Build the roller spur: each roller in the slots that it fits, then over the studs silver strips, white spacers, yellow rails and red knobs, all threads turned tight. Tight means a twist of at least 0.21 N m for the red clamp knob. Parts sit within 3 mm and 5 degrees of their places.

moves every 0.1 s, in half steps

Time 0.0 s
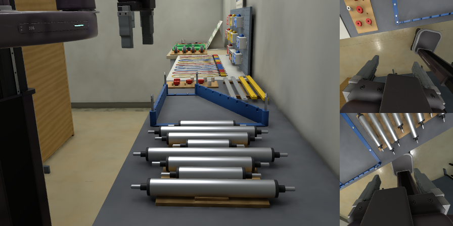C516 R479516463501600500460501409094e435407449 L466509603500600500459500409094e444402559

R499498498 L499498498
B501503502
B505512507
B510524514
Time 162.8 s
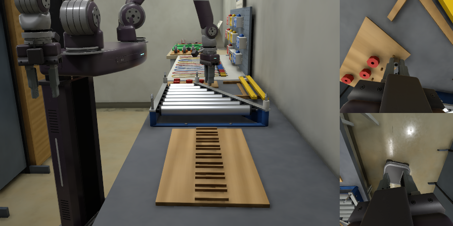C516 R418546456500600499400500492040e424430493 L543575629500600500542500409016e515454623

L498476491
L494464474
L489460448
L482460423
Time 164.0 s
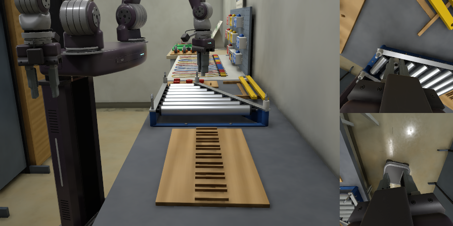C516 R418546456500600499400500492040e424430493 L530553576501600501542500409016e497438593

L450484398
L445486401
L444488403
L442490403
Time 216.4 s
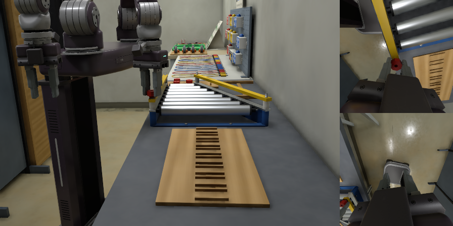C516 R418546456500600499400500492040e424430493 L483556493500600500582500442029e472456547

L500498500498604500500
L500498502500610500500
L500498502500610500500
L500498502500610500500
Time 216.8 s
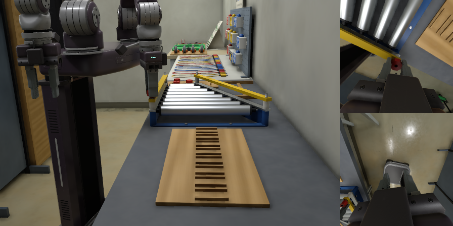C516 R418546456500600499400500492040e424430493 L483556493500600500514499401029e472456547

L500498502500610500500
L500498502500610500500
L500498502500610500500
L499498504500610500500
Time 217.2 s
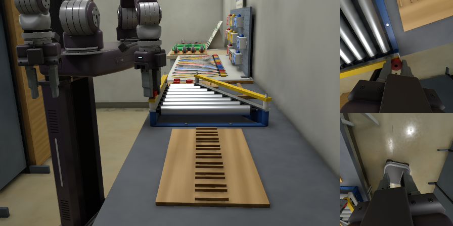C516 R418546456500600499400500492040e424430493 L483556492500600499437500422029e472456547

L501498504500610500500
L501498504500610500500
L501498504500610500500
L501498504500610500500
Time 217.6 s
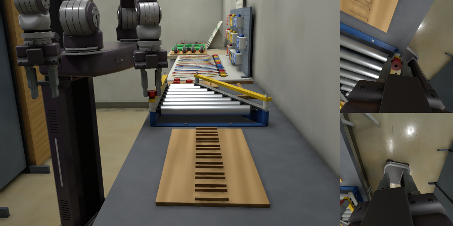C516 R418546456500600499400500492040e424430493 L483556492500600499400500493029e472456547

L501498504500610500500
L501498504500610500500
L501498504500610500500
L503498505500610500500
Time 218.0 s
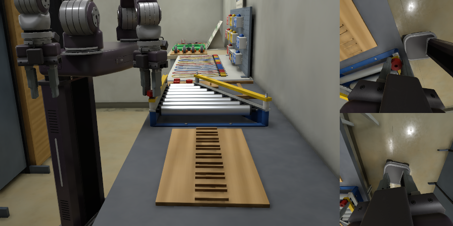C516 R418546456500600499400500492040e424430493 L483556492500600499427501569029e472456547

L503498505500610500500
L503498505500610500500
L503498503500610500500
L503498503500610500500
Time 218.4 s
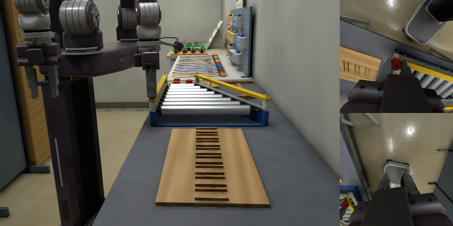C516 R418546456500600499400500492040e424430493 L483556493500600499501501600029e472456547

L503498503500610500500
L503498503500610500500
L503498503500606500500
L503498503500592500500
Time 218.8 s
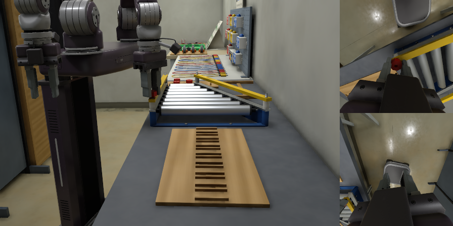C516 R418546456500600499400500492040e424430493 L483556493500600499572501569029e472456547

L504498501500574500500
L504498501500544500500
hold
hold
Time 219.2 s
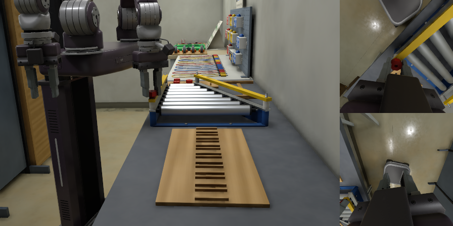C516 R418546456500600499400500492040e424430493 L483556493500600500588500547029e472457547

hold
L501498502500500500500
hold
hold
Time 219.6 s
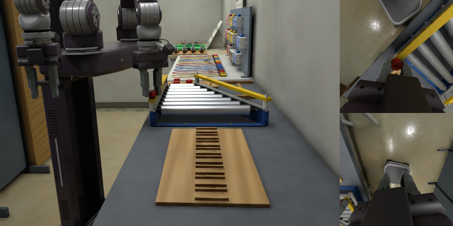C516 R418546456500600499400500492040e424430493 L483556493500600500588500547029e472456547

hold
L500498502500500500500
hold
hold
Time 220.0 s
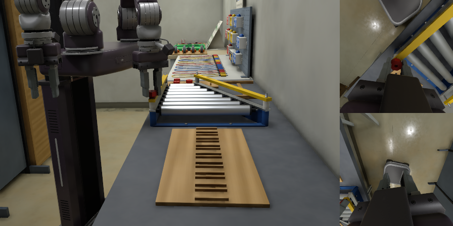C516 R418546456500600499400500492040e424430493 L483556493500600500588500547029e472456547

hold
L500498502500500500510
L500498502500500500508
hold
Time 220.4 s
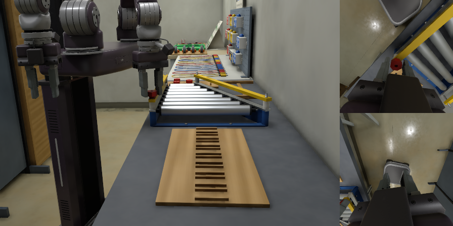C516 R418546456500600499400500492040e424430493 L483556493500600500588500547037e472456547

hold
L501500502500492500500
L501498502500462500500
L501498502498432500500
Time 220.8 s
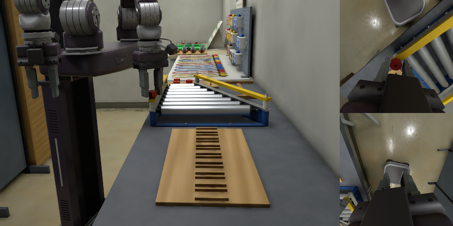C516 R418546456500600499400500492040e424430493 L483556493500600500582500557037e472457547

L500498502498410500500
L500498502500396500500
L500498502502390500500
L500500502502390500500
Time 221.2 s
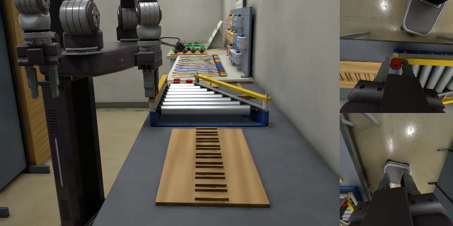C516 R418546456500600499400500492040e424430493 L483556493500600500512500599037e472456547

L500500502500390500500
L500498502500390500500
L501498502500390500500
L501498502500390500500
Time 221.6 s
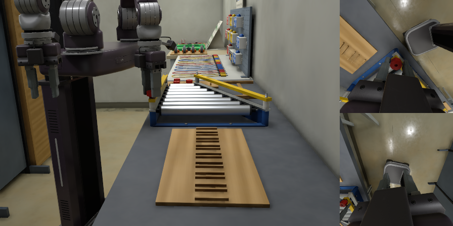C516 R418546456500600499400500492040e424430493 L483556493500600499444501583037e472456547

L500498502500390500500
L500498502500392500500
L500500502500392500500
L500500502500390500500
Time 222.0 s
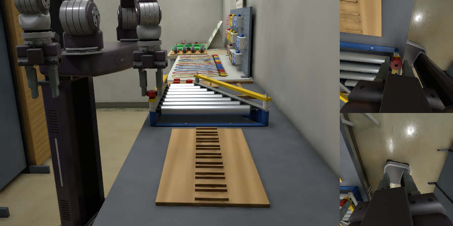C516 R418546456500600499400500492040e424430493 L483556493500600499400500505037e472456547

L500498502500390500500
L500498502500390500500
L500498502500390500500
L500498502500390500500
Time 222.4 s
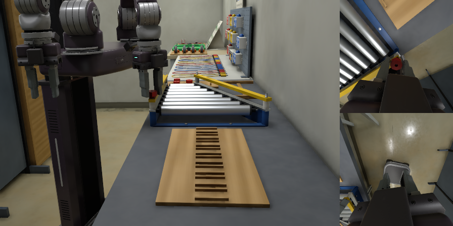C516 R418546456500600499400500492040e424430493 L483556493500600500428500430037e472457547

L501498502498390500500
L501498502498390500500
L500498502500390502500
L500500502500390502500
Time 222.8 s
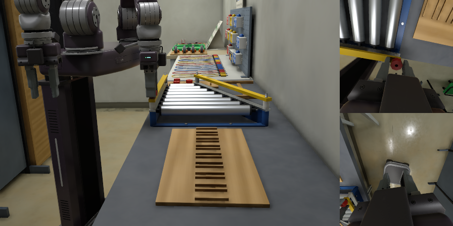C516 R418546456500600499400500492040e424430493 L483556493500600500503500400037e472456547

L500500502500390500500
L500498502500390500500
L500498502500390500500
L500498502500394500500
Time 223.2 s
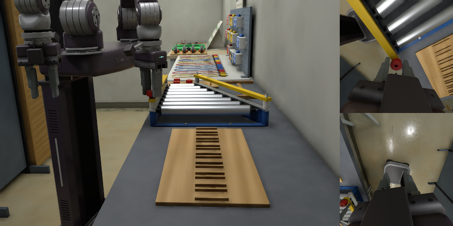C516 R418546456500600499400500492040e424430493 L483556493500600500575500434037e472456547

L500498502500408500500
L500498502498428500500
L500498502499460498500
hold
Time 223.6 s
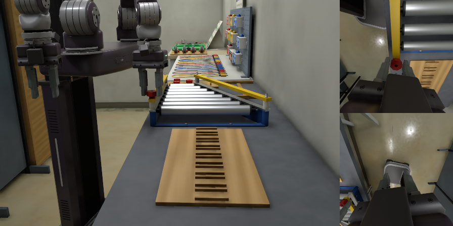C516 R418546456500600499400500492040e424430493 L483556493500600499596499471037e472456547

L500500502500500500500
L501500502
hold
hold
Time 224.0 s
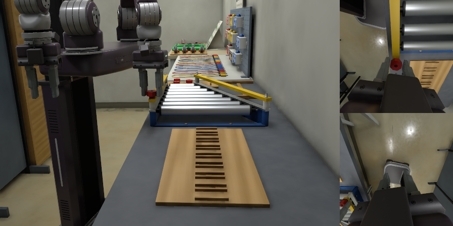C516 R418546456500600499400500492040e424430493 L483556493500600499596499471037e472456547

hold
hold
L500498500
hold
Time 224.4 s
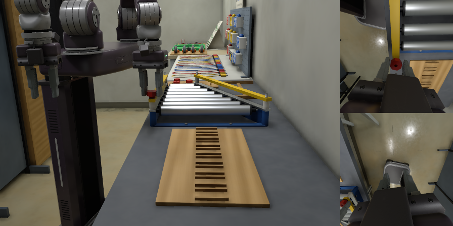C516 R418546456500600499400500492040e424430493 L483556493500600499596499471037e472456547

hold
L500498502500500500463
hold
hold
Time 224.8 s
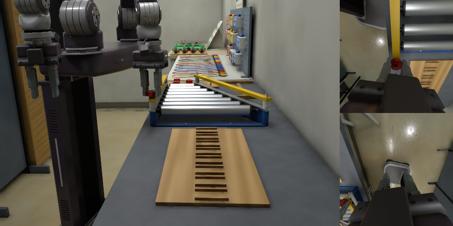C516 R418546456500600499400500492040e424430493 L483556493500600499596500471029e472456547

hold
hold
L501498502500520500500
L501498502500552500500
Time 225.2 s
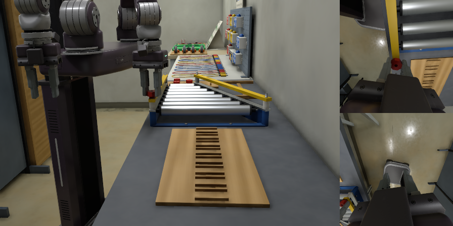C516 R418546456500600499400500492040e424430493 L483556493500600499592500461029e472456547

L501498502500580500500
L501498502500598500500
L501498502500608500500
L501498502500610500500
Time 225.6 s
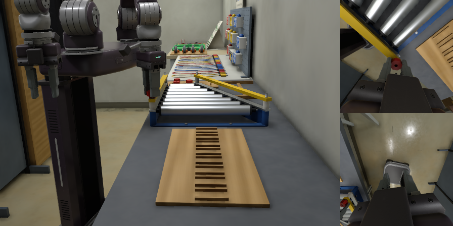C516 R418546456500600499400500492040e424430493 L483556493500600499541499409029e472456547

L501498502500610500500
L501498502500610500500
L501500502500610500500
L501500502500610500500
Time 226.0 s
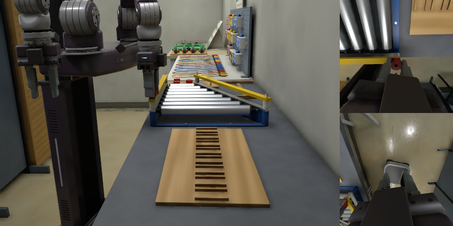C516 R418546456500600499400500492040e424430493 L483556493500600499462499408029e472456547

L501500502500610500500
L501500502500610500500
L501500502500610500500
L501500502500610500500
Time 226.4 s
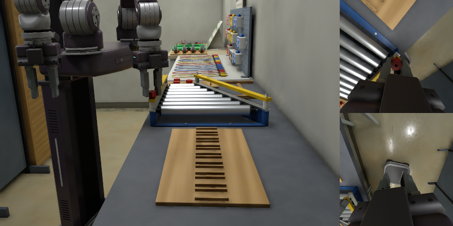C516 R418546456500600499400500492040e424430493 L483556492500600499406500465029e472457547

L501500502500610500500
L501498502500610500500
L501498502500610500500
L501498502500610500500
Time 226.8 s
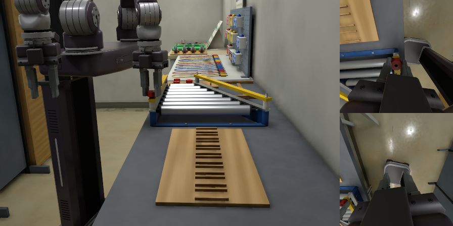C516 R418546456500600499400500492040e424430493 L483556492500600500411500545029e472457547

L501498502500610500500
L501500502500610500500
L501500502500610500500
L501500502500610500500
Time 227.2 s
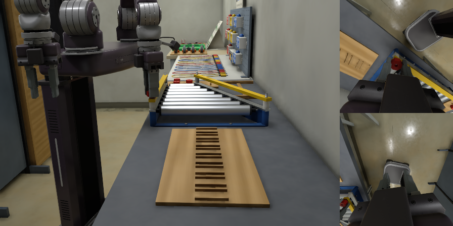C516 R418546456500600499400500492040e424430493 L483556493500600500463500593029e472457547

L501500502500610500500
L501500502500610500500
L501500502500610500500
L501498502500610500500
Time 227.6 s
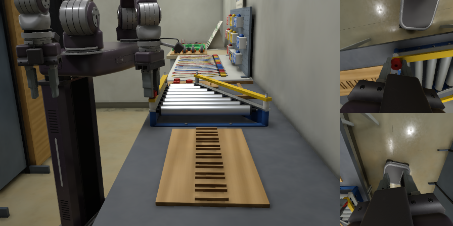C516 R418546456500600499400500492040e424430493 L483556493500600500552500586029e472457547

L501498502500600500500
L501498502500584500500
L501498502500556500500
L501498502500524500500
